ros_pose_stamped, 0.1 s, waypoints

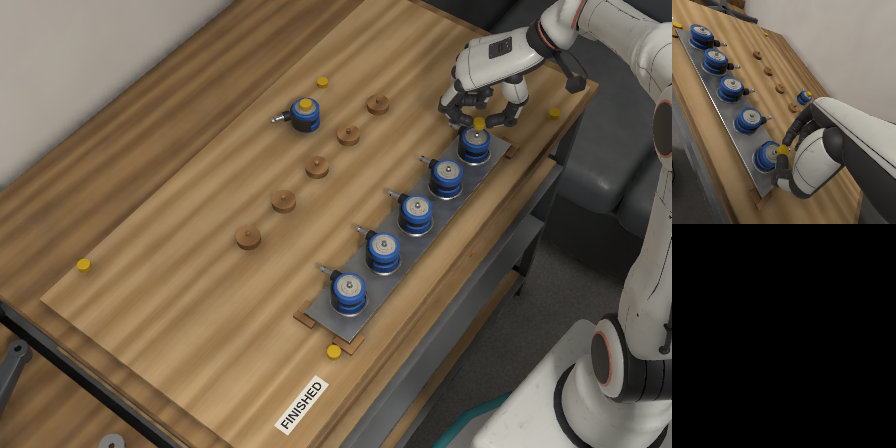R 514 -232 92, 0 0 -100, 79 61 0, 6, tips 24 46 155, 25 85 156, 9 61 100, -14 58 89, -30 56 81. Base. Camera 5 650 1190, 40 -41 -82, -72 -69 -1
pose: {position: {x: 0.5141, y: -0.2316, z: 0.0917}, orientation: {x: 0.440, y: 0.898, z: -0.001, w: 0.002}}
gripper: {position: 0.0065}
thumb: {thumb_x: 0.0239, thumb_y: 0.0456, thumb_z: 0.1546}
index: {index_x: 0.0252, index_y: 0.0855, index_z: 0.1565}
middle: {middle_x: 0.0091, middle_y: 0.0614, middle_z: 0.0996}
ring: {ring_x: -0.0138, ring_y: 0.0581, ring_z: 0.0886}
little: {little_x: -0.0299, little_y: 0.0558, little_z: 0.0805}
base: {forward: 0.0000, left: 0.0000, turn_left: 0.000}

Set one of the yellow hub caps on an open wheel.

pose: {position: {x: 0.5121, y: -0.2266, z: 0.0730}, orientation: {x: 0.441, y: 0.898, z: -0.001, w: 0.002}}
gripper: {position: 0.0045}
thumb: {thumb_x: 0.0240, thumb_y: 0.0473, thumb_z: 0.1539}
index: {index_x: 0.0251, index_y: 0.0837, index_z: 0.1557}
middle: {middle_x: 0.0090, middle_y: 0.0614, middle_z: 0.0996}
ring: {ring_x: -0.0140, ring_y: 0.0576, ring_z: 0.0891}
little: {little_x: -0.0294, little_y: 0.0558, little_z: 0.0805}
base: {forward: -0.0003, left: -0.0001, turn_left: 0.000}
